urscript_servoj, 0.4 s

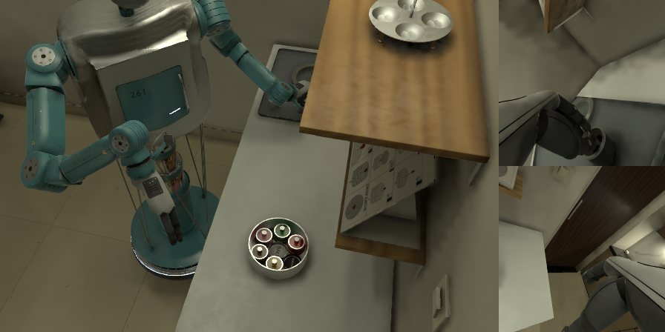R joints 69 23 -48 101 37 -102 49, 547 -125 392, 0 0 -100, 100 0 0, 96, tips 15 -12 123, 21 106 124, 4 106 125. L joints -36 19 24 104 -26 -87 108, 69 596 57, -15 31 -94, 40 -85 -34, 10, tips 15 -34 125, 21 -59 125, 4 -58 126. Torso joints 402. Base. Camera 1162 -214 1319, -56 28 -78, 47 88 -2
servoj([1.2080, 0.4047, -0.8366, 1.7557, 0.6443, -1.7840, 0.8635]) # right
rq_move(0) # right
set_thumb([0.015, -0.012, 0.123]) # right
set_index([0.021, 0.106, 0.124]) # right
set_middle([0.004, 0.106, 0.125]) # right
servoj([-0.6341, 0.3323, 0.4128, 1.8236, -0.4459, -1.5199, 1.8884]) # left
rq_move(229) # left
set_thumb([0.015, -0.034, 0.125]) # left
set_index([0.021, -0.059, 0.125]) # left
set_middle([0.004, -0.058, 0.126]) # left
set_torso([0.402])
set_base([0.000, 0.000, 0.0000])

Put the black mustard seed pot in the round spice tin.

servoj([-0.6563, 0.3332, 0.4375, 1.8847, -0.4313, -1.5523, 1.8582]) # left
rq_move(255) # left
set_thumb([0.015, -0.045, 0.121]) # left
set_index([0.021, -0.052, 0.123]) # left
set_middle([0.004, -0.055, 0.123]) # left
